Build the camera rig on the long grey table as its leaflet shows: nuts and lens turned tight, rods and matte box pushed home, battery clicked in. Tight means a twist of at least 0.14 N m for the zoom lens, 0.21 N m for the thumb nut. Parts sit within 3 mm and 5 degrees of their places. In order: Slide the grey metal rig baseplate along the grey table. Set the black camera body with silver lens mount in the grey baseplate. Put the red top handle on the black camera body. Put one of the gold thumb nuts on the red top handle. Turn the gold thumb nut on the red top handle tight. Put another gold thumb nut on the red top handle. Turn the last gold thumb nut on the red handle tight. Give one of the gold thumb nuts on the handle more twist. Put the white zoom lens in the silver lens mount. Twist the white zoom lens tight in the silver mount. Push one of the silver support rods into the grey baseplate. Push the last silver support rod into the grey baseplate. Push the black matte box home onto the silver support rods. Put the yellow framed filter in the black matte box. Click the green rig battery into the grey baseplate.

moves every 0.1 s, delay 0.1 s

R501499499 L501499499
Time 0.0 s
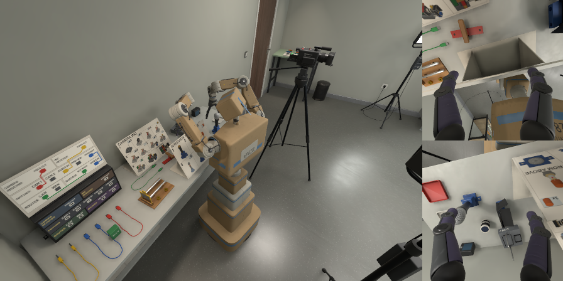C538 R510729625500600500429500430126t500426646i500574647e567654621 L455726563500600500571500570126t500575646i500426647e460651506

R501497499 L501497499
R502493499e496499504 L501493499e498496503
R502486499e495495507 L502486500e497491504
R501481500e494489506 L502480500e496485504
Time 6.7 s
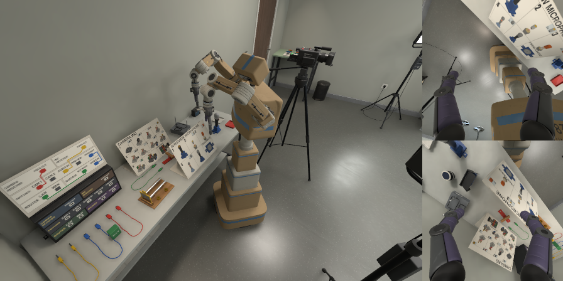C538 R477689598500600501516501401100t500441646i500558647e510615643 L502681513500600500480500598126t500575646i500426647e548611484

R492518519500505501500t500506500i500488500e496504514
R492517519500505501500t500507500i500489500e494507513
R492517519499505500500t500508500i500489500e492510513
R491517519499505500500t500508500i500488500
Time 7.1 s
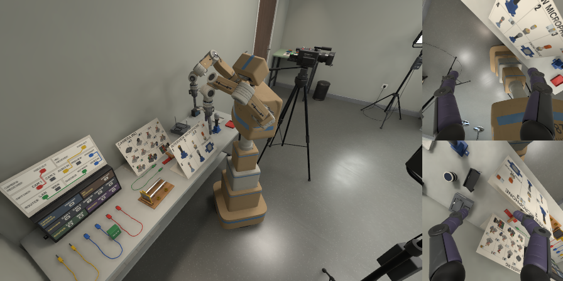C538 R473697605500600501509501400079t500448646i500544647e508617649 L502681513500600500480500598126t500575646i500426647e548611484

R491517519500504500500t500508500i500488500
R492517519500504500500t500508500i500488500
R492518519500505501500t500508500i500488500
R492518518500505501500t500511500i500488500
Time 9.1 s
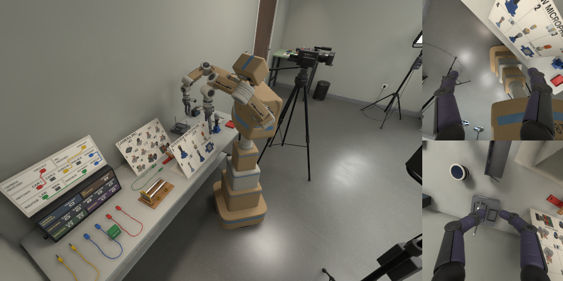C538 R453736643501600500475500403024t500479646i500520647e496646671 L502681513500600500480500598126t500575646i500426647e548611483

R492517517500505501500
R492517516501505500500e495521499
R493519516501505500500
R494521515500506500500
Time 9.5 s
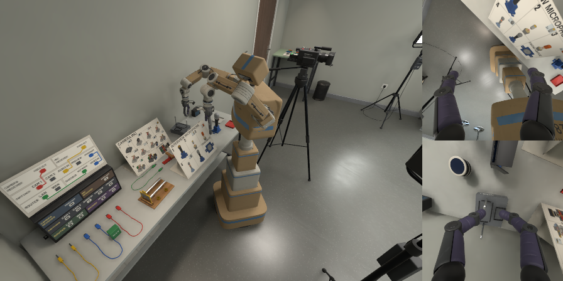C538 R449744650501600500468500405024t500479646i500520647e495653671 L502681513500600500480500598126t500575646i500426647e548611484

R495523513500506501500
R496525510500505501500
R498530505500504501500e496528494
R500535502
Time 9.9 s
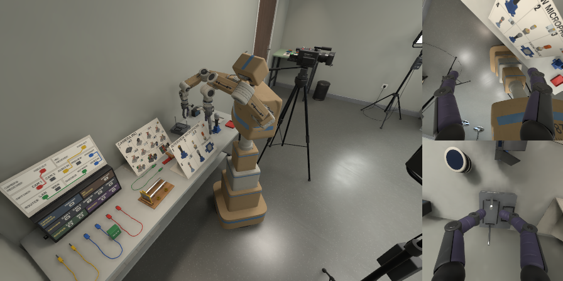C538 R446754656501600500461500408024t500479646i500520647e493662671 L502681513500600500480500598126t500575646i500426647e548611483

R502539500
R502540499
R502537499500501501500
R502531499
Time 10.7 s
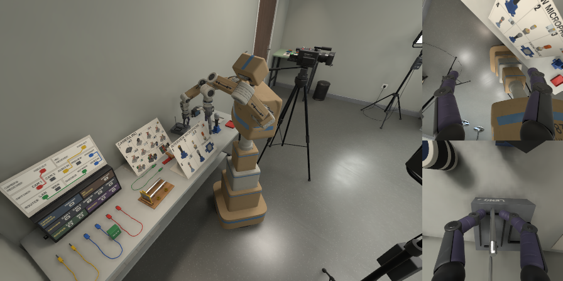C538 R446780656500600499459500409024t500479646i500520647e493679664 L502681513500600500480500598126t500575646i500426647e548611483

R502498499
hold
Rt500506500i500495500
hold
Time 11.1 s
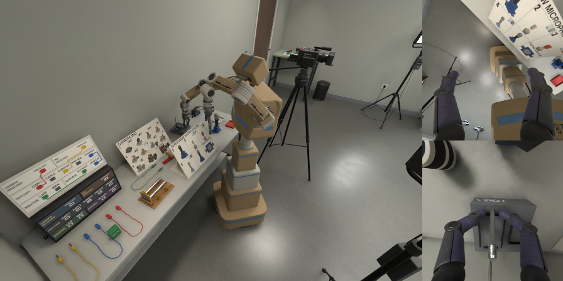C538 R446780656500600500459500409024t500479646i500520647e493679664 L502681513500600500480500598126t500575646i500426647e548611484

Rt500506500i500495500
Rt500506500i500495500
Rt500506500i500495500
Rt500506500i500495500
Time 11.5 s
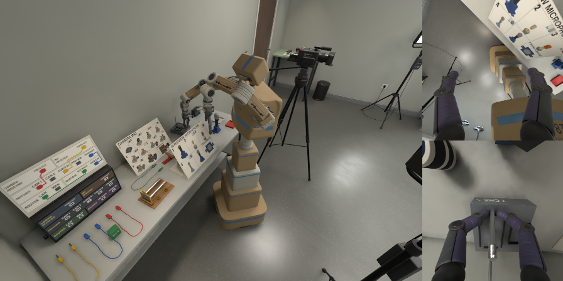C538 R446780656500600500459499409010t500487647i500514647e493679664 L502681513500600500480500598126t500575646i500426647e548611484

Rt500501500i500495500
Rt500500499i500495500
Rt500509496i500490496
Rt500523488i500473484
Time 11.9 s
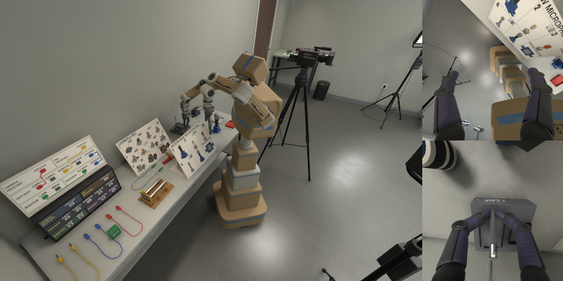C538 R446780656500600499459499409005t500488647i500510647e493679664 L502681513500600500480500598126t500575646i500426647e548611484

Rt500533480i500460470
Rt500534477i500457465
hold
R505497496
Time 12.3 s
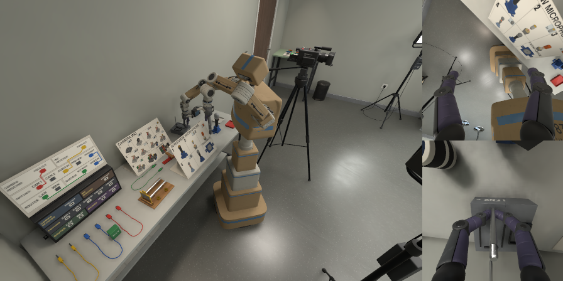C538 R446780656500600500459500409000t500492645i500508646e493679664 L502681514500600500480500598126t500575646i500426647e548611483

R507497495500501500500t500532478
R512497491500503500500
R517497488500505499500
R521497486500506499500
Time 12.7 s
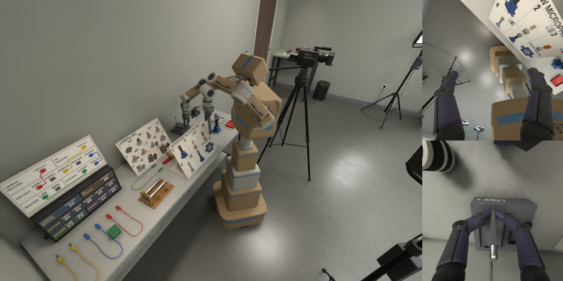C538 R447780655499600500455500411000t500492646i500508646e493678667 L502681514500600500480500598126t500575646i500426647e549611483

R521497485499506499500
R522497486499506499500
R520497487500505499500
R517497490500504499500
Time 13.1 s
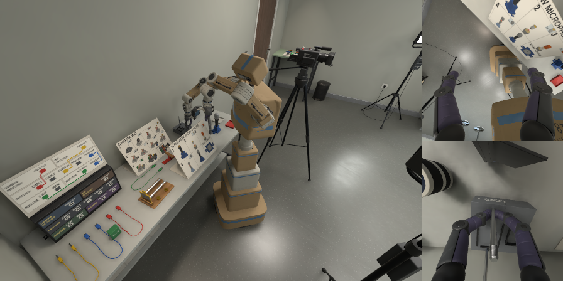C538 R453780651499600500448500415000t500492646i500509646e494677671 L502681513500600500480500598126t500575646i500426647e549611483

R513497492
R510497494499501499500
hold
hold
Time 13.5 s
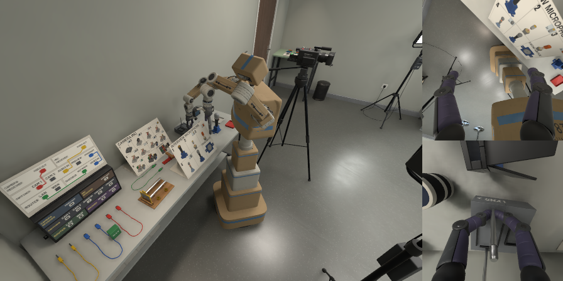C538 R455780649499600500445499416000t500492646i500509646e495678672 L502681513500600500480500598126t500575646i500426647e549611483

hold
R502498499500500500500
hold
hold
hold
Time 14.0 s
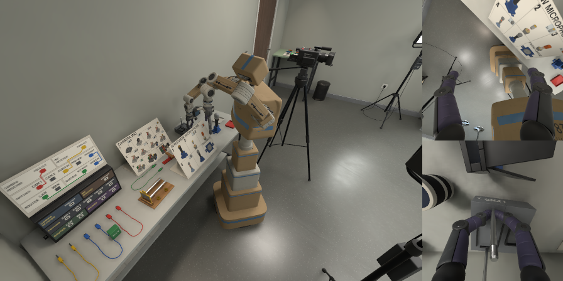C538 R455780649499600500445499417000t500492645i500509646e495678671 L502681513500600500480500598126t500575646i500426647e549611483

R501498500500500500500
hold
hold
hold
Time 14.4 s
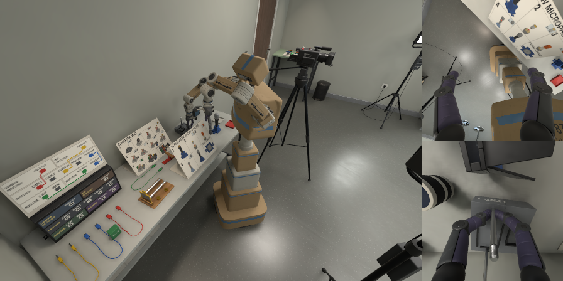C538 R455780649500600499445500417001t500492646i500509646e495678671 L502681513500600500480500598126t500575646i500426647e548611484

Rt500530480i500458467
Rt500516492i500477487
Rt500499500i500500501
Rt500498500i500502500
Rt500496500i500504500
Rt500491500i500508499
Rt500490500i500508500
Rt500490500i500505500
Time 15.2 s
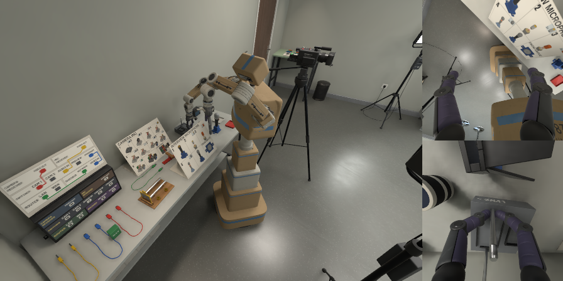C538 R455780649500600499445499417011t500487645i500515646e495678671 L502681513500600500480500598126t500575646i500426647e548611484

R502499500t500493500
R503495499500499500500
R505487497t500501500
R505476497t500503500
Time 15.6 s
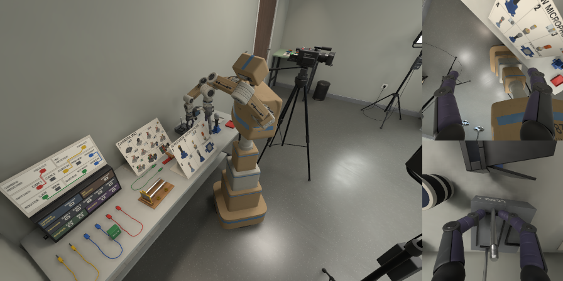C538 R455779649500600500446499416024t500478645i500518646e495677672 L502681513500600500480500598126t500575646i500426647e548611484

R504466498
R502459500501499499500
R501455501501498499500t500498500i500503500
R502459507501493500500t500486501i500515500
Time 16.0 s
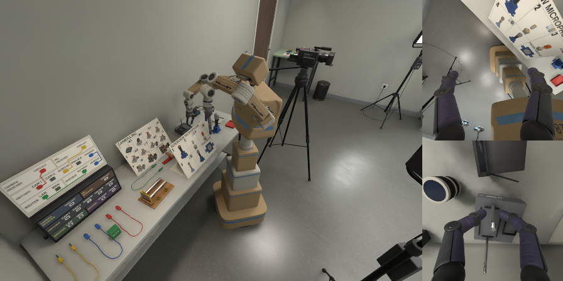C538 R456765649499600500446500416021t500481645i500518646e496668676 L502681513500600500480500598126t500575646i500426647e548611484

R503466515501487501500t500477500i500524500
R504476528501481501500t500480500
R505487540502477501500e513488522
R505496547503475501500t500496500e515493524
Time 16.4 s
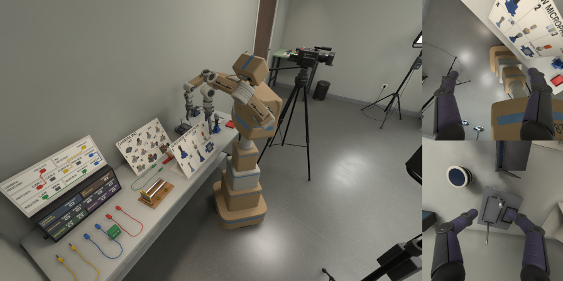C538 R457753657498600501465500406063t500459646i500539647e501661685 L502681513500600500480500598126t500575646i500426647e548611483

R506502549503476502500e516496522
R506506550503477501500
R506508549503478501500
R506510548503478502500
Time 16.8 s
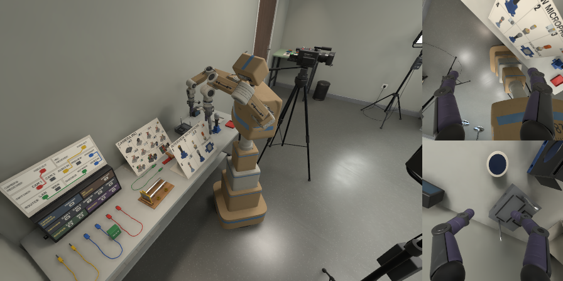C538 R459755678495600503498503400068t500457646i500542646e508661695 L502681514500600500480500598126t500575646i500426647e548611484

R507511548504478502500e515510517
R507511548504477502500e515512515
R507512549504477501500e512512511
R507512548504478501500e511511508
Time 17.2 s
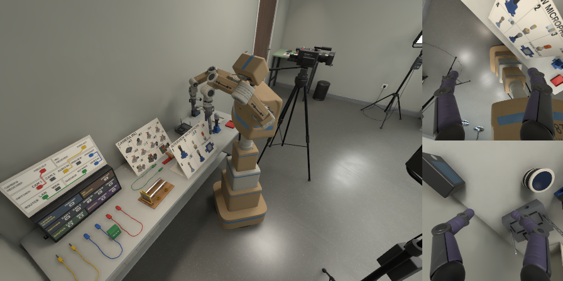C538 R461760698492600505530507405068t500457646i500542646e515665701 L502681513500600500480500598126t500575646i500426647e548611483

R507511549504478501500e509510506
R507511549504477501500e506512504
R507511547505477501500e503513502
R506515544505476501500e498517498
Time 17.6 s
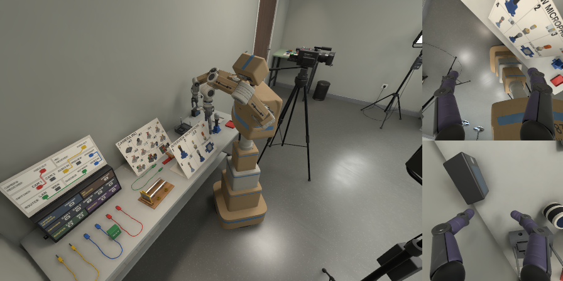C538 R463766719489599507558512419068t500457646i500542646e518669704 L502681513500600500480500598126t500575646i500426647e548611483

R504519537505476501500
R501524528505479501500
R499526516504486501500
R498522507502493501500
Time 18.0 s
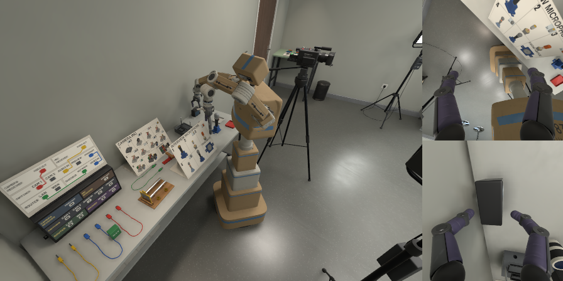C538 R464775733486599509579516441068t500457646i500542646e515678700 L502681513500600500480500598126t500575646i500426647e548611483

R499514501
R500506499
R501502498
R502499498
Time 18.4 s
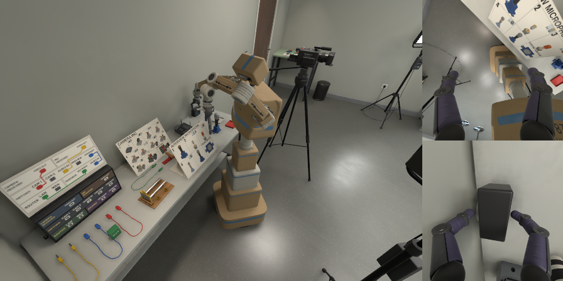C538 R463781735486599510581517444068t500457646i500542646e513683697 L502681513500600500480500598126t500575646i500426647e548611483

hold
hold
hold
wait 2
R503496498
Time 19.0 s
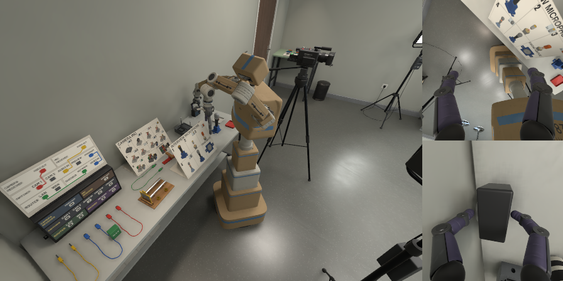C538 R463781735485598510581517444068t500457646i500542646e513683697 L502681513500600500480500598126t500575646i500426647e548611483

R504495498
hold
hold
hold
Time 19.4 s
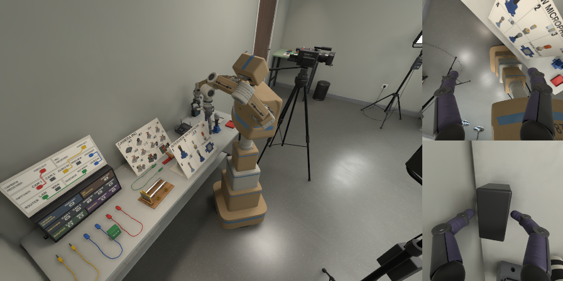C538 R463780734485598510581518444068t500457646i500542646e514682698 L502681513500600500480500598126t500575646i500426647e548611483

hold
R501499498
hold
R501499498t500506500i500494500
Rt500512500i500488500
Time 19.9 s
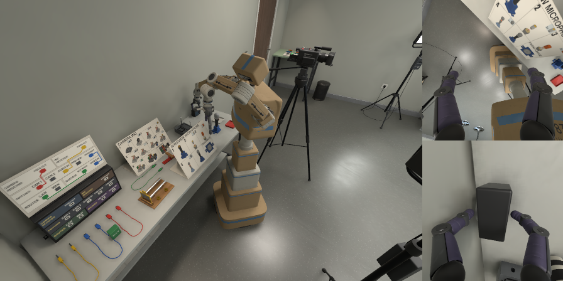C538 R463781734485598510581517444067t500458646i500541646e513682698 L502681513500600500480500598126t500575646i500426647e548611483

Rt500512500i500488500
Rt500502500i500496500
Rt500515497i500478495
Rt500528491i500459485
Rt500536487i500451478
R502493499
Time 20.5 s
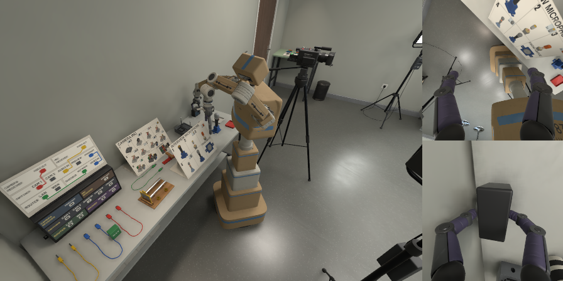C538 R463781734486598510581517444053t500464646i500534646e513682698 L502681513500600500480500598126t500575646i500426647e548611483

R502487498500502500500t500538486i500449476
R503477497498511499500t500537486i500449475
R504468495496521499500
R507459493494535498500
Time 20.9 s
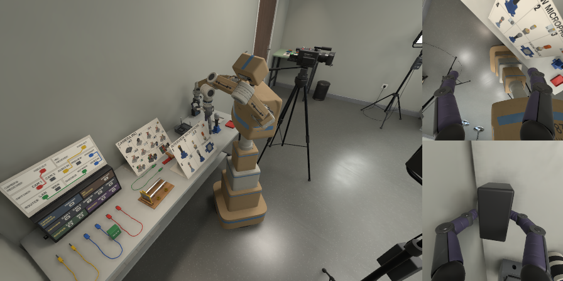C538 R463776734488599509576515436052t500466646i500535646e514677700 L502681514500600500480500598126t500575646i500426647e548611483

R510456490492545497500
R511456488491550496500
R511461487492548495500
R508469488495537496500
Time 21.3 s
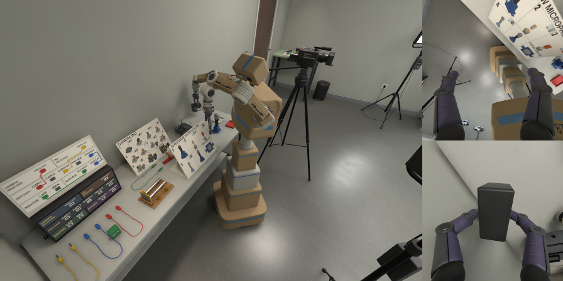C538 R466760731495600504524505403052t500466645i500535646e512670699 L502681513500600500480500598126t500575646i500426647e548611483

R507478491497525497500
R506487494498513498500
R505493496499505499500
hold
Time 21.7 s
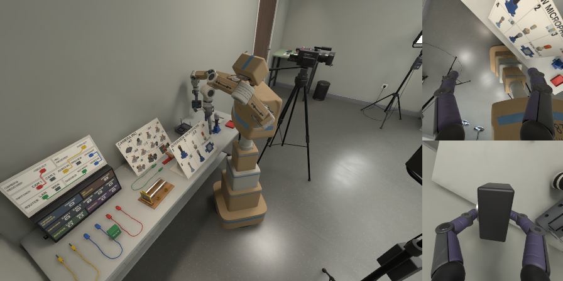C538 R468753728500600500494500400052t500466645i500535646e510669697 L502681513500600500480500598126t500575646i500426647e548611483

hold
R503497497
B503504498
B509512494
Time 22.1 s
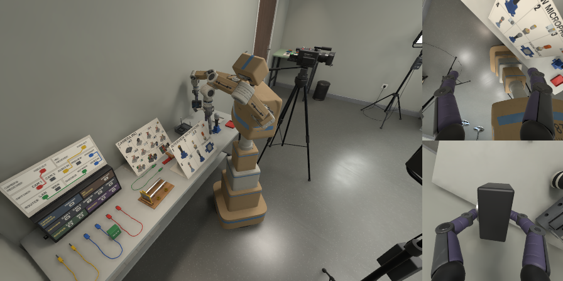C538 R468753728500600500493500400052t500466645i500535646e509669696 L502681513500600500480500598126t500575646i500426647e548611483

B516520489
B523528485
B529536481
B534542478
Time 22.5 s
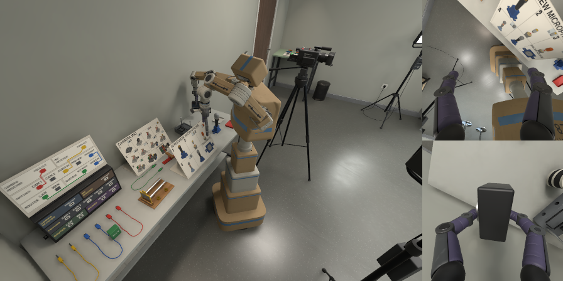C538 R467753722500600500490500401052t500466645i500535646e508669686 L494681506500600500483500599126t500575646i500426647e538612471

R505497498 B539547475
B543552473
B544554472
B546555471
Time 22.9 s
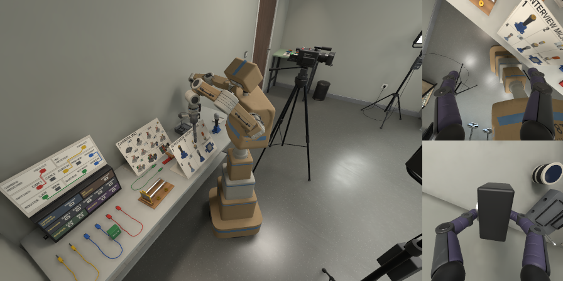C538 R466753707500600500483500402052t500466645i500535646e504669668 L477681490500600500490500600126t500575646i500426647e517612452

B546555471
B544553472
B541550474
B537545476
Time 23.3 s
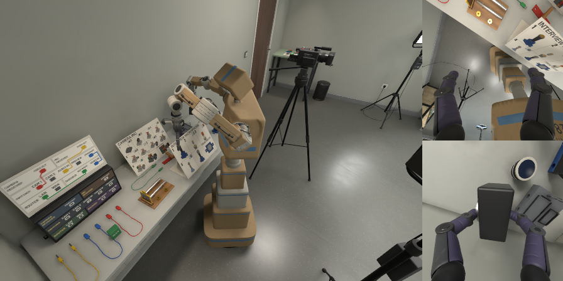C538 R463753691500600500475500403052t500466645i500535646e498669650 L456681473500600500498500600126t500575646i500426647e494611433

B532540479
B526532484
B520525487
B513516491
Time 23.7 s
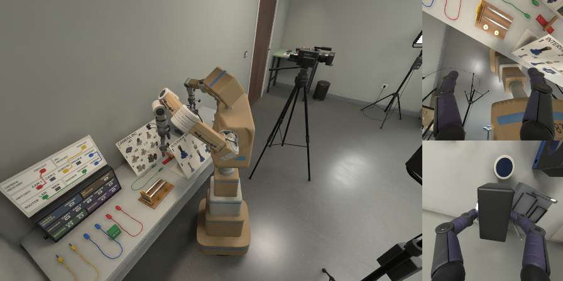C538 R460753680500600500469500405052t500466645i500535646e493669638 L441681463500600500504500600126t500575646i500426647e478611422

B506507496
hold
hold
hold
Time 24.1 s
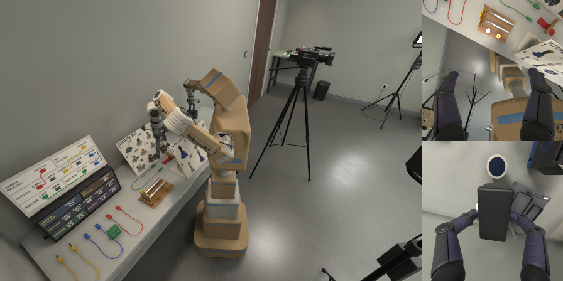C538 R460753678500600500468500405052t500466645i500535646e493669637 L439681462500600500505500600126t500575646i500426647e476611421

hold
hold
hold
hold
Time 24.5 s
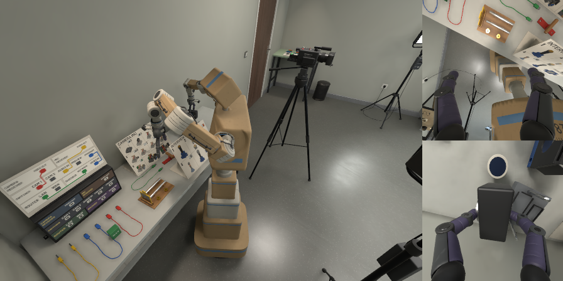C538 R459753678500600500468500405052t500466645i500535646e492669637 L438681461500600500505500600126t500575646i500426647e476611420

hold
R499492492501502500500
R493486485502505499500e503490503
R486478475503509498500e501485502
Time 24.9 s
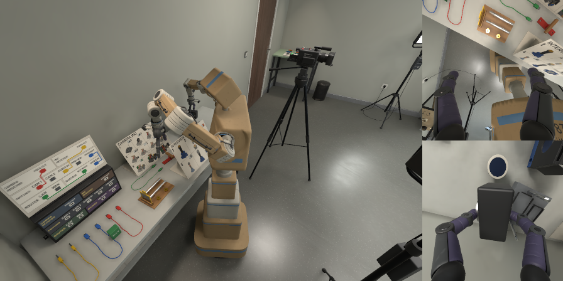C538 R459752677500600501467501406052t500466645i500535646e494667638 L439681462500600500505500600126t500575646i500426647e476611420

R480474468504513497500e492482496
R476478464505516497500e484482490
R475486464506517497500e476488484
R480502471505515498500e475500481
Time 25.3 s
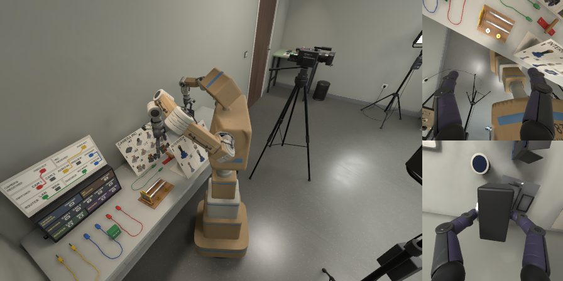C538 R449745665505600507450509414052t500466645i500535646e490660635 L439681461500600500505500600126t500575646i500426647e476611420

R487517480503512498500
R496530490502507499500 L502499499
R500534496
R502534498
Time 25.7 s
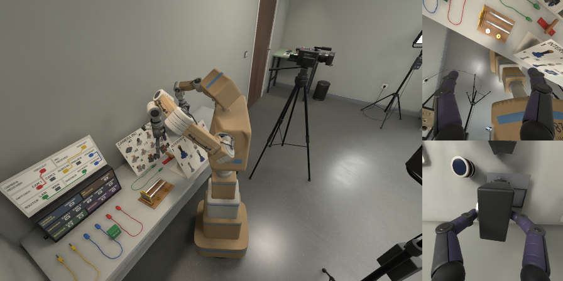C538 R444754659509599511438514423052t500466645i500535646e484667631 L438681461500600500505500600126t500575646i500426647e476612421

R502529498
R501518498
R502509498
R502501498
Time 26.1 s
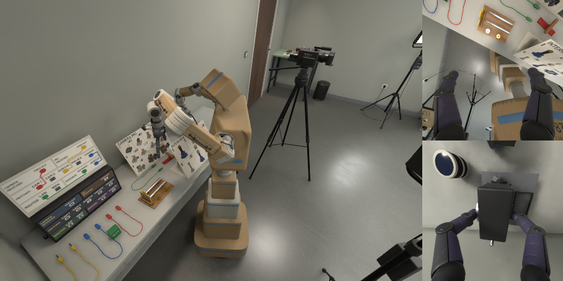C538 R444766659509599511438514423052t500466645i500535646e482673629 L438681461500600500505500600126t500575646i500426647e476612421

R502498498
hold
hold
R502498498500500501500
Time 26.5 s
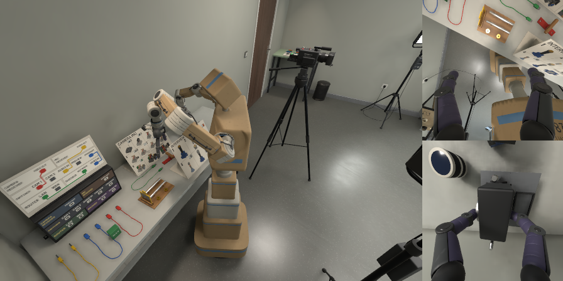C538 R444766659509599511438514423052t500466645i500535646e482673629 L439681461500600500505500600126t500575646i500426647e476612421

R502500499
R502502499
R502503499
R502503498
